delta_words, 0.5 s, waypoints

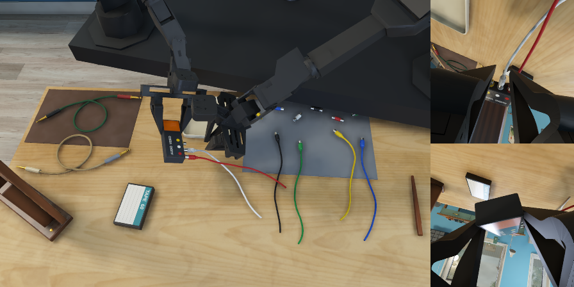R -164 698 502, -15 68 -72, 90 40 19, 43. L -77 708 466, -63 78 1, 10 10 -99, 20. Camera 824, -7 83 55, 100 8 0

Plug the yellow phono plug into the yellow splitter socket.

R tipaway 1 close 4 L right 108 down 12 away 24 tipnear 7 cw 18 tipright 11 open 6
